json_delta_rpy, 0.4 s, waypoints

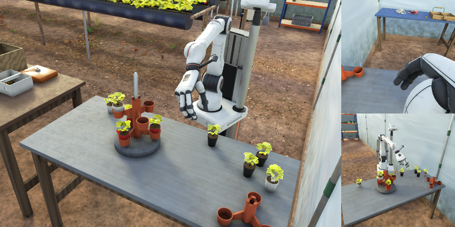R 527 280 279, -5 49 -87, 100 9 -1, 80, tips 21 16 177, 34 117 178, 9 117 178, -14 57 94, -30 56 84. Base. Camera 1424 971 967, -61 -59 -53, -72 70 4

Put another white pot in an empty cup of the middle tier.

{"arm": {"position": {"x": -12.9, "y": 149.0, "z": -34.8}, "rotation": {"roll": -0.4, "pitch": -0.1, "yaw": 17.3}, "grip": 0.59, "thumb": {"thumb_x": 0.1, "thumb_y": -0.3, "thumb_z": 0.0}, "index": {"index_x": 0.0, "index_y": 0.2, "index_z": 0.0}, "middle": {"middle_x": 0.0, "middle_y": 0.2, "middle_z": 0.0}, "little": {"little_x": -0.3, "little_y": 0.0, "little_z": -0.1}}, "base": {"forward": 0.1, "left": -0.2, "turn_left": 0.0}}
